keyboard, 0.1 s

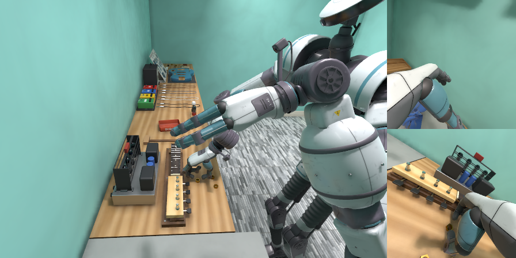R 39 721 803, 0 100 0, -100 0 7, 19, tips 24 30 133, 26 83 135, 9 55 92. L 20 232 438, -70 56 44, 56 5 83, 119, tips 21 14 152, 30 -130 154, 6 -130 154. Base. Camera 738, 1 49 87, 100 -3 0

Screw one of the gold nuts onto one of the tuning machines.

R> x1 thumb 0 3 0 middle 1 0 1
